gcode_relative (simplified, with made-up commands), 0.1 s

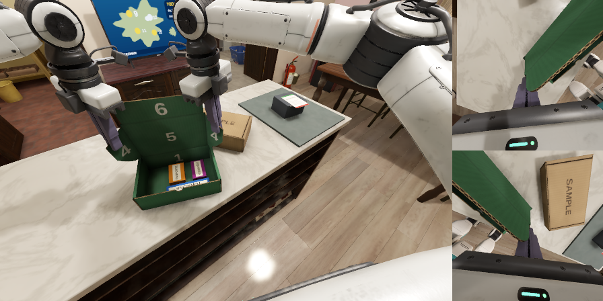R 527 -88 1048, 4 -11 -99, 65 -75 11, 2. L 525 190 1047, 3 12 -99, -64 -76 -11, 2. Base. Head -14 46. Camera 148 -20 1345, 68 -17 -72, -25 -97 0

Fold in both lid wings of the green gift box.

T1 G91 G1 X-2.9 Y2.2 Z-0.9 A0.9 B-0.7 C-4.1 S0.0
T2 G91 G1 X-3.3 Y-2.6 Z-0.9 A-0.7 B-0.7 C3.8 S0.2
